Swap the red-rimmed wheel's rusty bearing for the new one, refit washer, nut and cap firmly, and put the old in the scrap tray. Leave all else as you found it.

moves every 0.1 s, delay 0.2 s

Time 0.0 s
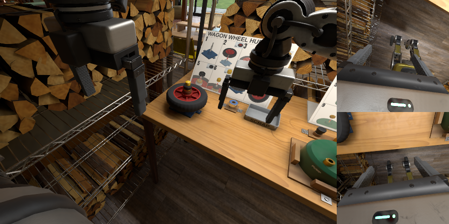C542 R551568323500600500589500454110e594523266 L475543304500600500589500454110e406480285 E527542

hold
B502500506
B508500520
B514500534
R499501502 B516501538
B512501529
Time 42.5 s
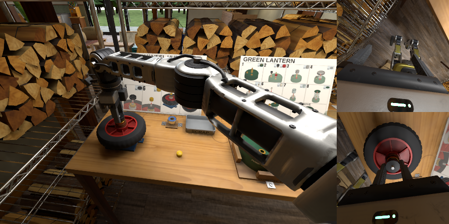C537 R454590359500600500498500600035e514534319 L427544256500600500592500540110e398482191 E476537

R499500501500439500500
R499499501500438500500
R499499501500438500500
R499499501500438500500
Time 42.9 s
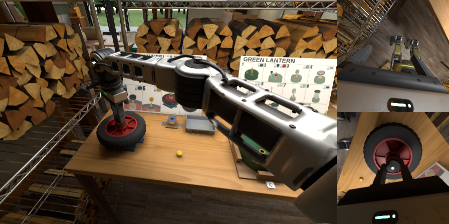C537 R454590359500600500418500557035e514534319 L427544256500600500592500540110e398482191 E476537

R500499501500439500500
R500499501500439500500
R500499501501438500500
R500499501501438500500
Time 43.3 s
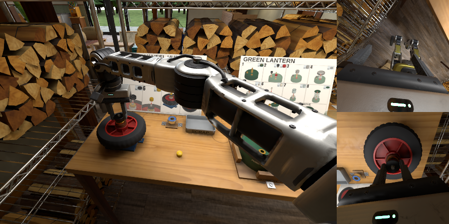C537 R454590359500600500402500482035e514534319 L427544256500600500592500540110e398482191 E476537

R500498501500439500500
R500498501500440500500
R500498501500440500500
R500498501500440500500
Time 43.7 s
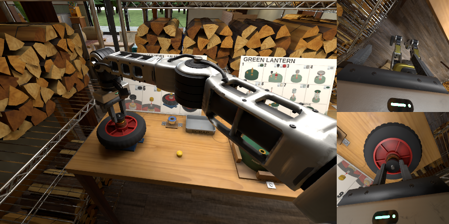C537 R454590359500600500453500412035e514534319 L427544256500600500592500540110e398482191 E476537

R500498501500440501500
R500498501500440501500
R500498501501439500500
R500497501501439500500
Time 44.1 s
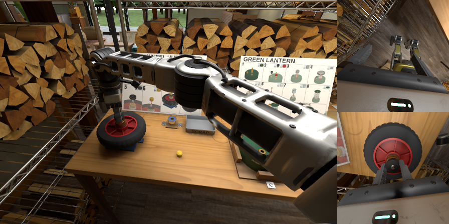C537 R454589359500600500539500408035e514534319 L427544256500600500592500540110e398482191 E476537

R500497501500440500500
R500497501500440500500
R500498501501440500500
R500500501500440500500
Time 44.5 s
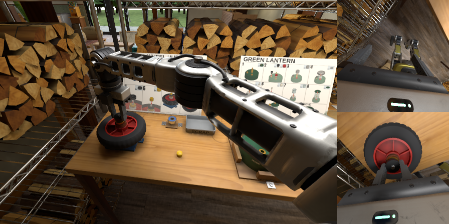C537 R454589359500600500596500472035e514534319 L427544256500600500592500540110e398482191 E476537

R500500501500455500500
R500500501500479500500
hold
hold
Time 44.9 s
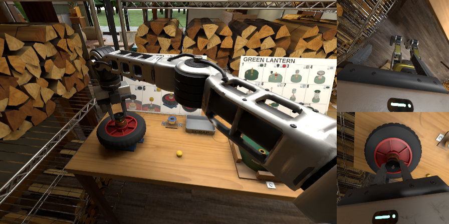C537 R454589359500600500586500550035e514534319 L427544256500600500592500540110e398482191 E476537

R500499501
R500491501501506500500
R502482500501511500500
R510476494500513500500
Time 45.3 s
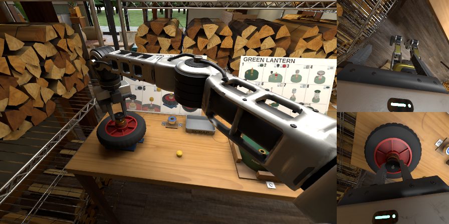C537 R454588359500600500584500554035e514534319 L427544256500600500592500540110e398482191 E476537

R522475487500513500500
R534481481500512500500
R542490476499512500500
R545498473498512500500
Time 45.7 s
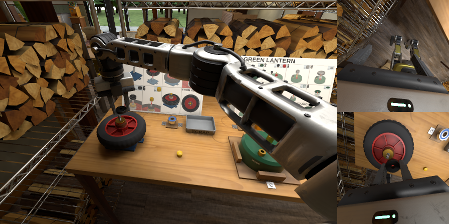C537 R460578356500600501593500538035e523529323 L427544256500600500592500540110e398482191 E476537

R546503472499513500500
R543514474499513500500
R539526477499513500500
R531539482499513499500
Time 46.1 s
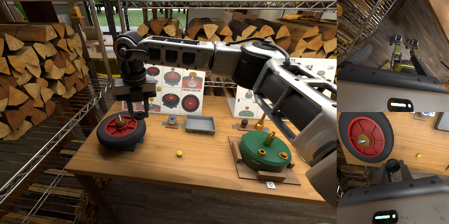C537 R479578344499600502598501520035e547528328 L427544256500600500592500540110e398482191 E476537

R523546486499513499500
R515551491499512500500
R509552495500512500500
R505549497500511500500
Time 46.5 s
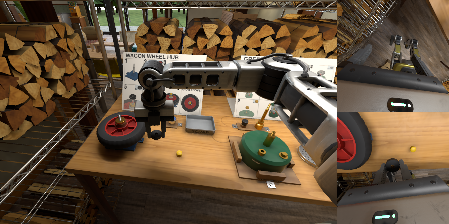C537 R492598337500600500600500500035e563538327 L427544256500600500592500540110e398482191 E476537

R502543498500509500500
R500531499
R500519500
R500509500
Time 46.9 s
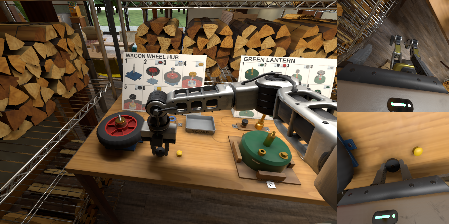C537 R493615336500600500599500487035e563545326 L427544256500600500592500540110e398482191 E476537

R500503500500500500521
hold
hold
hold
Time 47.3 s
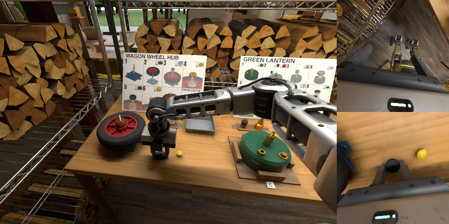C537 R493618336500600500599500487056e563548326 L427544256500600500592500540110e398482191 E476537

R500499500
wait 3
R500490500
R500478500
R499464501
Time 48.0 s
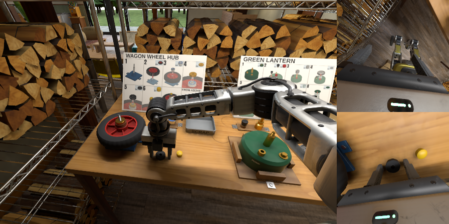C537 R493618336500600500599500487056e563547326 L427544256500600500592500540110e398482191 E476537

R497454502
R493448503
R489448506e492474503
R482452510
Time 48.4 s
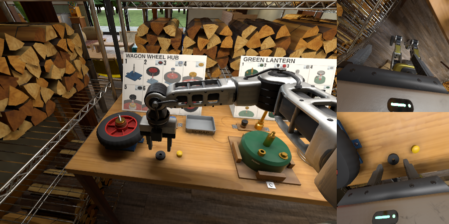C537 R493604337500600501599500487056e564541326 L427544256500600500592500540110e398482191 E476537

R475457515
R466468519
R459479524500501500497
R455491526
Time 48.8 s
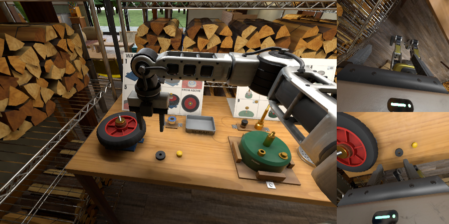C537 R485584341500600500599500487056e556532328 L427544256500600500592500540110e398482191 E476537

R454500526
R458507524
R463511522
R471517518
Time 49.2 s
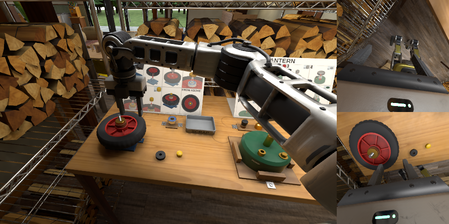C537 R467578351500600499599500486053e534529326 L427544256500600500592500540110e398482191 E476537

R482529511
R493534506
R498528503
R500517502
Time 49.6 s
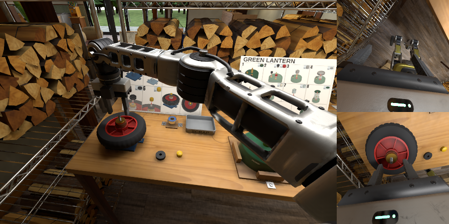C537 R455585358500600499599500486053e515532319 L427544256500600500592500540110e398482191 E476537

hold
R500502500
hold
hold
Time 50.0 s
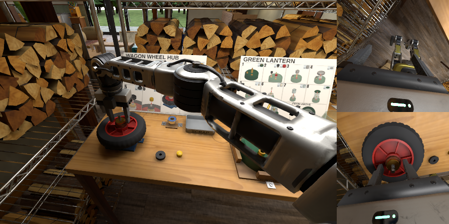C537 R454593359500600500599500486053e514536319 L427544256500600500592500540110e398482191 E476537

R500500500500500500460
R500500500500500500460
R500500500500500500460
R500500500500500500490
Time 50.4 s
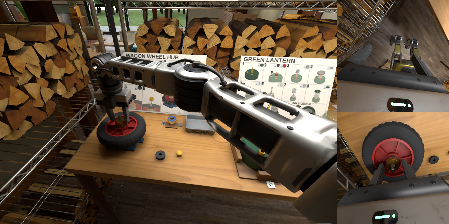C537 R454593359500600500599500486035e514536319 L427544256500600500592500540110e398482191 E476537

R500500500500500500490
R500500500500500500490
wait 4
R500491500
R500482500
R501473500
R504470500
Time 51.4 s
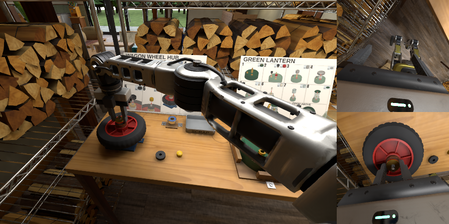C537 R454591359500600500599500486035e514536319 L427544256500600500592500540110e398482190 E476537

R519473498
R536479495
R547487494
R551494493
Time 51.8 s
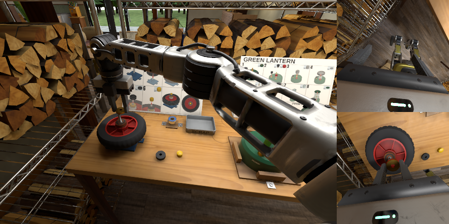C537 R462579358500600501599500486035e525529324 L427544256500600500592500540110e398482191 E476537

R552501493
R551507493
R547519494
R540530494
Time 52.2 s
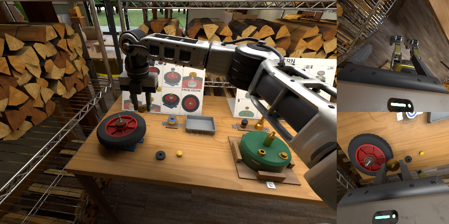C537 R481578356500600501599500486035e544529328 L427544256500600500592500540110e398482191 E476537

R531540495
R523546497
R515550498
R509551499
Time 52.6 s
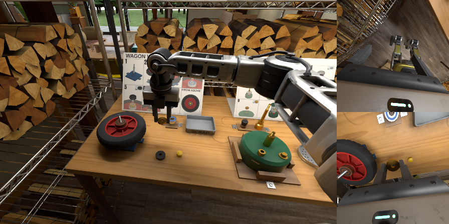C537 R496591353500600500599500486035e562534327 L427544256500600500592500540110e398482191 E476537

R504547500
R502539500
R500528500
R500517500e497505500
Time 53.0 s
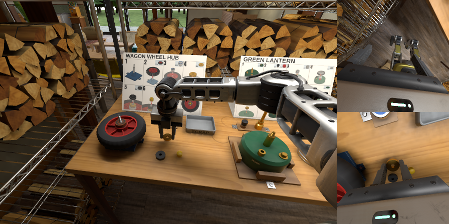C537 R500614353500600500599500486035e565545326 L427544256500600500592500540110e398482190 E476537

R500507500e499501500
R500502500500500501519e501499500
hold
R500500500
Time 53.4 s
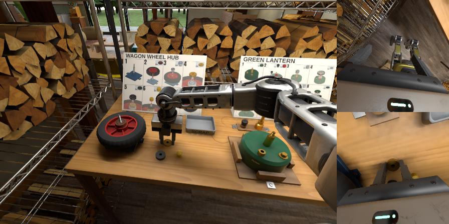C537 R500619353500600500599500486047e564547326 L427544256500600500592500540110e398482191 E476537

hold
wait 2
R500489500
R500477500
R499462500
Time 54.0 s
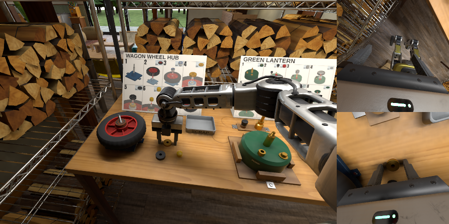C537 R500619353499600500599501486054e565547326 L427544256500600500592500540110e398482191 E476537

R496452500
R491446501
R486446502
R476451503
